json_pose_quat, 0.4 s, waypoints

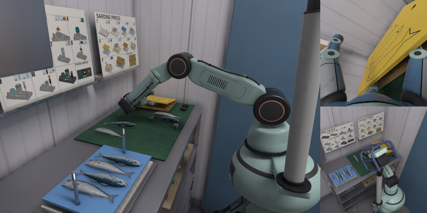R 606 -278 998, 3 -100 -8, 0 8 -100, 142, tips 0 -82 147, 71 41 146, -71 41 147. Base. Camera 123 815 1381, 31 -88 -36, -94 -35 4
{"arm": {"position": [0.606, -0.278, 0.998], "rotation": [0.011, -0.009, 0.735, -0.677], "gripper": 0.142, "thumb": [0.000, -0.082, 0.147], "index": [0.071, 0.041, 0.146], "middle": [-0.071, 0.041, 0.147]}, "base": [0.000, 0.000, 0.000]}

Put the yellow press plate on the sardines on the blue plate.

{"arm": {"rotation": [0.011, -0.010, 0.736, -0.677], "gripper": 0.133, "thumb": [0.000, -0.059, 0.152], "index": [0.071, 0.040, 0.147], "middle": [-0.072, 0.041, 0.146]}}
